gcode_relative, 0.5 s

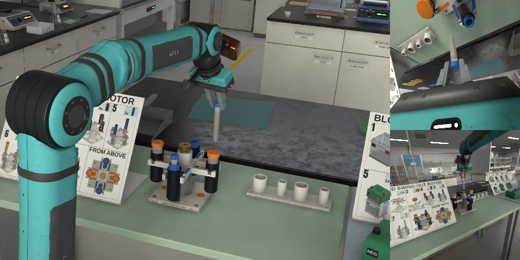R 645 -360 1061, 37 -27 -89, 57 82 -1, 21. Camera -808 -219 1570, 92 -5 -38, -3 -100 6

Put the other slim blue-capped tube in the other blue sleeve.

G91 G1 X9.8 Y35.2 Z-2.6 A0.1 B-0.1 C1.8 S14.7
